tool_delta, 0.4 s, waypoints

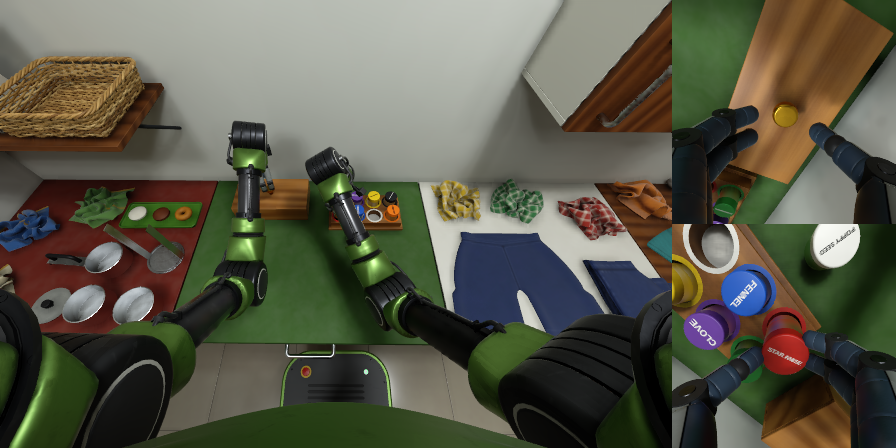R 14 661 499, 0 100 0, -55 0 -83, 33, tips 0 -26 145, 12 24 146, -12 24 147. L -231 626 568, 0 100 0, -35 0 94, 45, tips 0 32 145, 12 -31 146, -12 -31 147. Base. Head 0 57. Camera 1565, 0 84 54, 100 0 0

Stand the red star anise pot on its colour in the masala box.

R500500520500500500485t500512497i500491498m500490497 L500500500500500500501t500500500i500500500m500500500
